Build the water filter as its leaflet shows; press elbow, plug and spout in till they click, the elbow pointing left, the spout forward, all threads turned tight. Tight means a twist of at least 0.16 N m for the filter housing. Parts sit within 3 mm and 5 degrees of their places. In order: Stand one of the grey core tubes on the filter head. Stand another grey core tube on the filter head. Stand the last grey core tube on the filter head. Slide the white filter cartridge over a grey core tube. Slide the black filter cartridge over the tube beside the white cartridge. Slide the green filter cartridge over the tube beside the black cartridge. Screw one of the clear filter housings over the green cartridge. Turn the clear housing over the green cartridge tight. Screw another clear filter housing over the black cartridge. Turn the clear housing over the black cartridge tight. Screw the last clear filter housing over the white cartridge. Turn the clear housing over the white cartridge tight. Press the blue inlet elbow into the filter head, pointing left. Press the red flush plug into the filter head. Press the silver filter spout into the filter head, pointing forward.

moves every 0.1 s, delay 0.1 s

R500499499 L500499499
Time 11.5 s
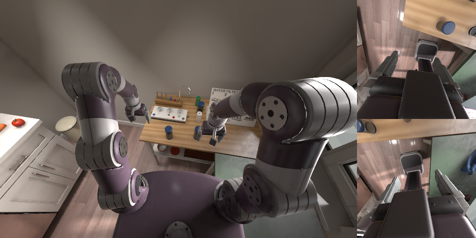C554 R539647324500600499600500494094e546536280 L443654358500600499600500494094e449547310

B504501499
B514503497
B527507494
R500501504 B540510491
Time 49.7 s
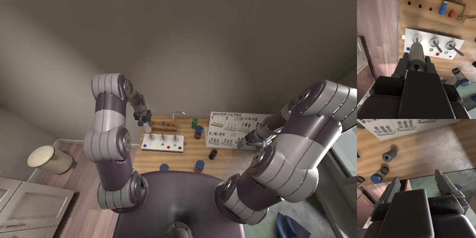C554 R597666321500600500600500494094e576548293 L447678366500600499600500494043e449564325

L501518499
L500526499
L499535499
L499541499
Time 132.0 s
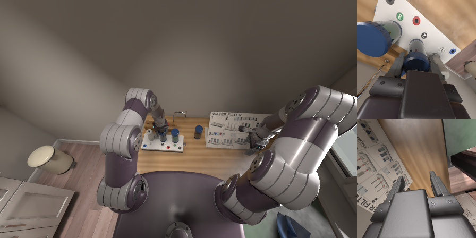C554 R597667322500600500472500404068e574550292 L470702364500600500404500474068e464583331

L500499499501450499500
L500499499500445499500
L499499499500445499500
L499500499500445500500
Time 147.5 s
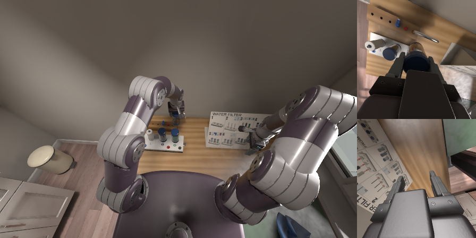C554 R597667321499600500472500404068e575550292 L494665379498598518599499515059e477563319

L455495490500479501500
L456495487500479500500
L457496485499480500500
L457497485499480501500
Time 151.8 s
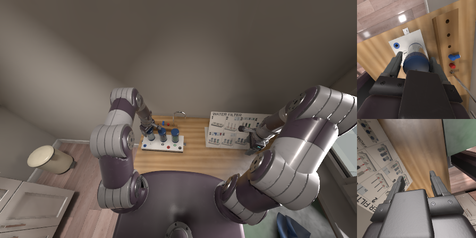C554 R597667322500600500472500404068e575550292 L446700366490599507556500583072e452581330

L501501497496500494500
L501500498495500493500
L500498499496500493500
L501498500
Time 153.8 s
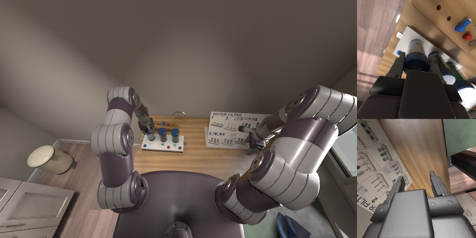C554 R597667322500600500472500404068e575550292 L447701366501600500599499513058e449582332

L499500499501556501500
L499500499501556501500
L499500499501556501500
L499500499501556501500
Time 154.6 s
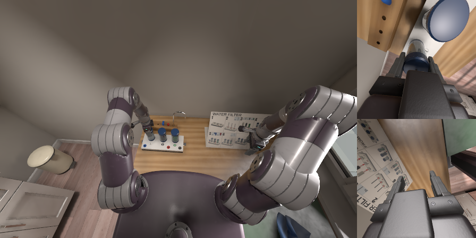C554 R597667321500600500472500404068e575550292 L447701365501600499505499400058e449582332

L499500500502556500500
L499500500501556500500
L499500500501556500500
L499500500501548500510
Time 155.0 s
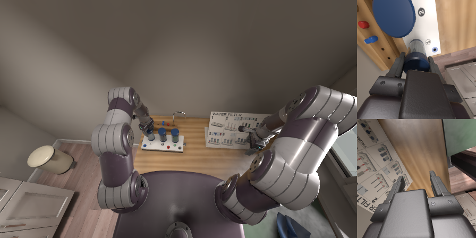C554 R597667322500600500472500404068e575550292 L446701366500600499438499422058e449582332

L499499500501510500500
L499499500501469500500
L500499499501448499500
L500499499501445499500
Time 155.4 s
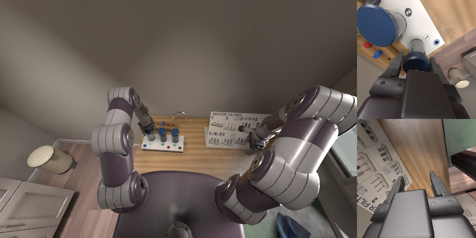C554 R597667322500600500472500404068e575550292 L446701366500600500432500427068e449582332

L500499498500445500500
L500500498500445500500
L500500499500444500500
L499499499500444499500
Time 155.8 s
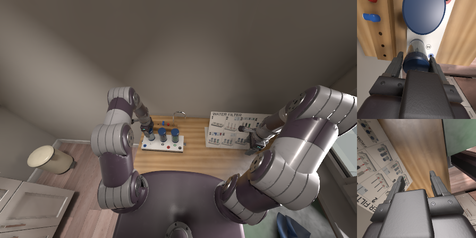C554 R597667322500600500472500404068e575550292 L447701366500600500496500400068e449582332

L499499499500445499500
L500499499500445499500
L500499499500445500500
L500499499500445500500
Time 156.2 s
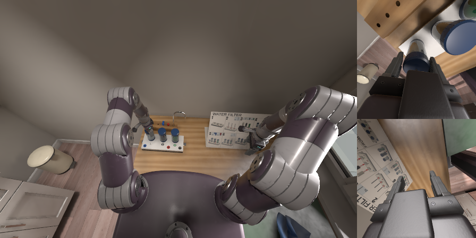C554 R597667322500600500472500404068e575550292 L446701366500600500571500429068e449582332

L500500499500445499500
L500500499500444499500
L499499499500444499500
L499499499500445499500
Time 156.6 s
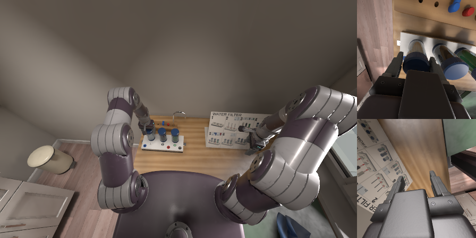C554 R597667322500600500472500404068e575550292 L446701366500600500600500503068e449582332

L500499499500445499500
L500499499500445500500
L500499499500445500500
L500500499500445499500
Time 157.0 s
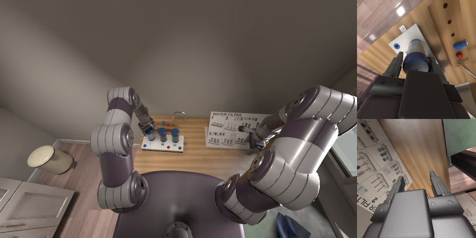C554 R597667322500600500472500404068e575550292 L446701366500600500566500575068e449582332

L500500499500445499500
L499499499500444500500
L499499499500445500500
L500499499501445500500
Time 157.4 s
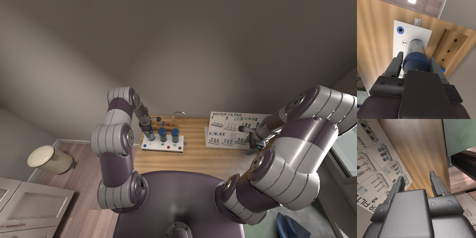C554 R597667322500600500472500404068e575550292 L446701366500600500490500600068e449582332

L500499499501445500500
L500499499500448499500
L500499499500467499500
L499499499500488500500
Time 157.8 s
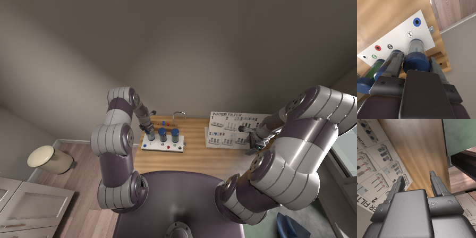C554 R597667322500600500472500404068e575550292 L446701366500600500422500562068e449582332

hold
L500499499500501500484
L500500499
hold
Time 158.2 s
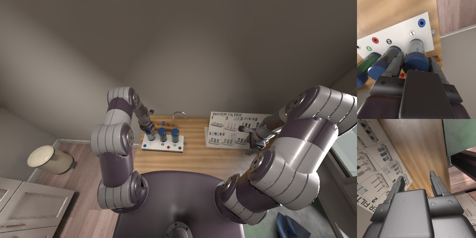C554 R597667322500600500472500404068e575550292 L446701365500600500416500554058e449582332

hold
hold
L500500499500500500492
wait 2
L499500499500522500500
L499500499500545500500
L499500499500555501500
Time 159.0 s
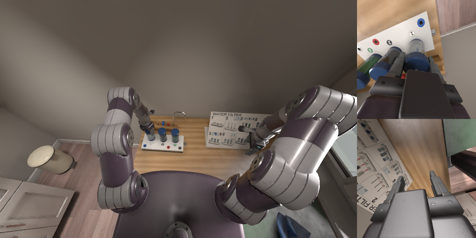C554 R597667322500600500472500404068e575550292 L446701366500600500423500564058e449582332

L499500499500555501500
L499500499501555501500
L500500499501556501500
L500500500501556501500
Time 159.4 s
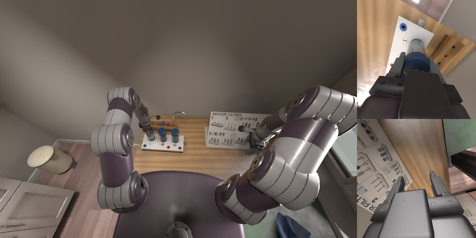C554 R597667321500600500472500404068e575550292 L446701365501600500503500600058e449582332

L499500499501556501500
L499500499501555501500
L499500499501555500500
L500500499501555500500
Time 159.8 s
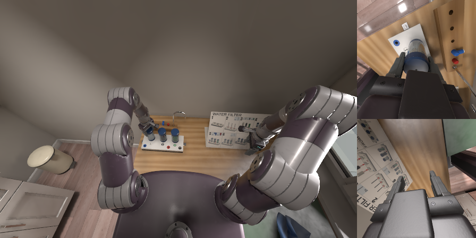C554 R597667321500600500472500404068e575550292 L446701365500600500568500573058e449582332

L500500499501555500500
L499500499501555500500
L499500499501556500500
L499500499501555501500
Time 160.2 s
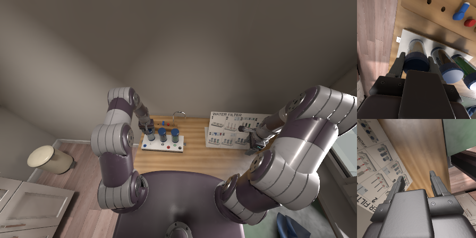C554 R597667321500600500472500404068e575550292 L447701365500600500600500500058e449582332

L499500499501555501500
L499500499501555501500
L499500499501555501500
L499500499501555501500
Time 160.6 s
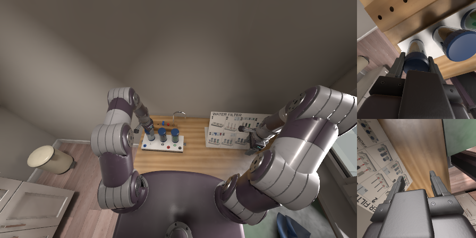C554 R597667321500600500472500404068e575550292 L447701365501600499561499421058e449582332

L499500499501556501500
L499500500501556501500
L499500500501555501500
L499500500501555501500
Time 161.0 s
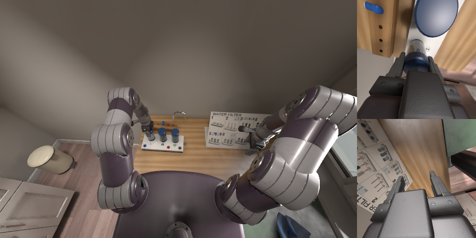C554 R597667321500600500472500404068e575550292 L447701365501600499483499401058e449583332

L499500500501555500500
L499500500501555500500
L499500500501548500510
L499500500501510500500
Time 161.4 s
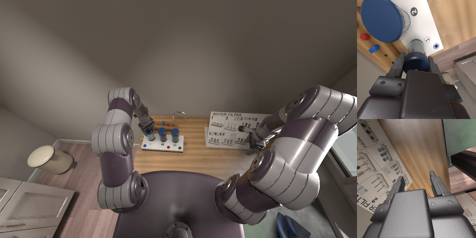C554 R597667322500600500472500404068e575550292 L446701366500600499418500443058e449583332

L499500499501469500500
L500499499501448500500
L500498499501444500500
L500499499500445500500
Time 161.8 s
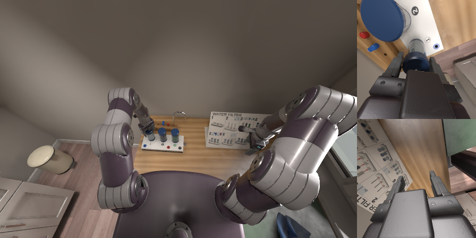C554 R597667321500600500472500404068e575550292 L446702366500600500448500415068e449582332

L500499499500444499500
L500499499500445499500
L499499499500445500500
L499500499500445500500
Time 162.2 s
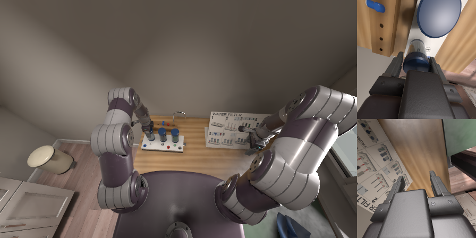C554 R597667322500600500472500404068e575550292 L446701366500600500527500404068e449582332

L500500499500445499500
L500499499500445499500
L500499499500444499500
L500499499500444500500
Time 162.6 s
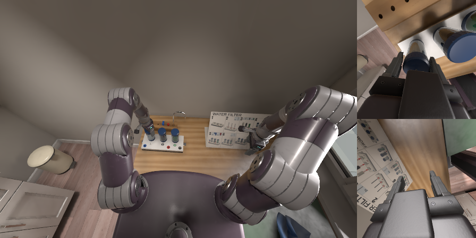C554 R597667322500600500472500404068e575550292 L446701366500600500589500454068e449583332

L500499499500445500500
L500499499500445499500
L499499499500445499500
L499499499500444499500
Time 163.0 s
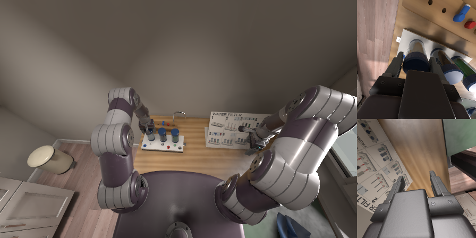C554 R597667322500600500472500404068e575550292 L446701366500600500594500533068e449583332

L500499499500444500500
L500500499500445500500
L500500499500445499500
L499499499501445499500
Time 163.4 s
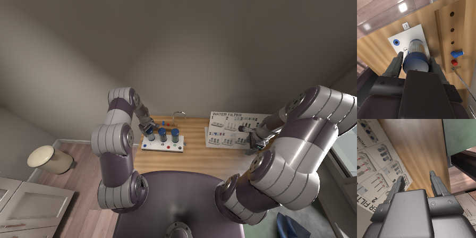C554 R597667322500600500472500404068e575550292 L447702366500600500549500587068e449583332

L499499499500445500500
L500499499500445500500
L500499499500445500500
L500499499501445499500
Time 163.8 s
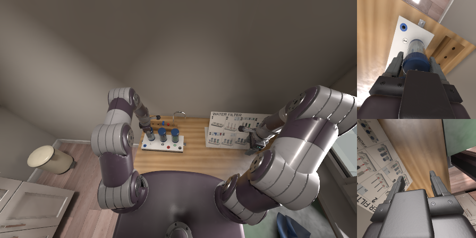C554 R597667322500600500472500404068e575550292 L446702366500600500470500596068e449583332

L500499500501448499500
L500499499500467500500
hold
hold
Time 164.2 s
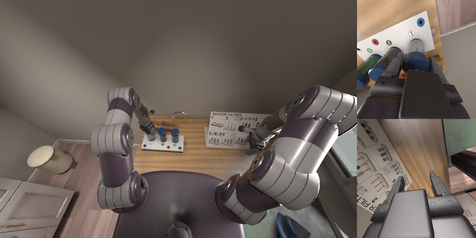C554 R597667322500600500472500404068e575550292 L447701366500600500416500554068e449582332

L499500499500500500484
hold
hold
hold
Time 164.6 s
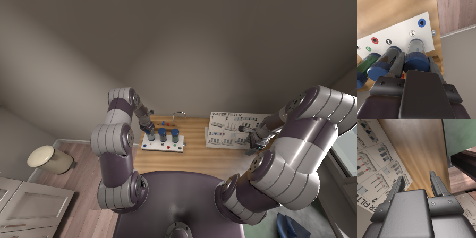C554 R597667322500600500472500404068e575550292 L446702366500600500416500554058e449583332

hold
L500500499500500500490
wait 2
L499500499500523500500
L499500499500546500500
L499500499500555500500
